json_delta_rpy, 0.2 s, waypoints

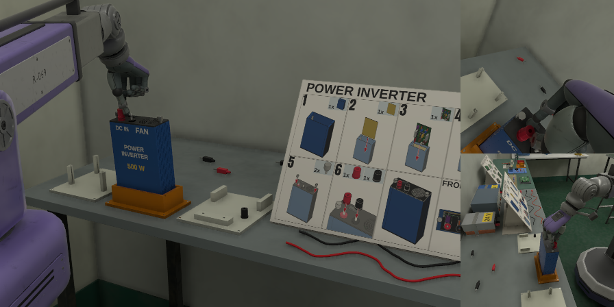R 765 31 220, 0 0 -100, 99 -10 0, 0, tips 8 40 122, 22 53 121, 6 36 80, -8 30 75, -17 32 65. Base. Camera -546 -453 535, 94 18 -29, 18 -98 -2

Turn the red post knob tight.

{"arm": {"position": {"x": -0.3, "y": 1.4, "z": -0.3}, "rotation": {"roll": 0.1, "pitch": 0.1, "yaw": 0.4}, "thumb": {"thumb_x": 11.3, "thumb_y": 9.7, "thumb_z": -4.8}, "index": {"index_x": -3.9, "index_y": -5.9, "index_z": -2.1}, "middle": {"middle_x": 0.2, "middle_y": -1.5, "middle_z": -1.2}, "ring": {"ring_x": 0.0, "ring_y": 0.0, "ring_z": 0.1}, "little": {"little_x": 0.2, "little_y": 0.1, "little_z": -0.7}}, "base": {"forward": 0.0, "left": -0.3, "turn_left": 0.0}}
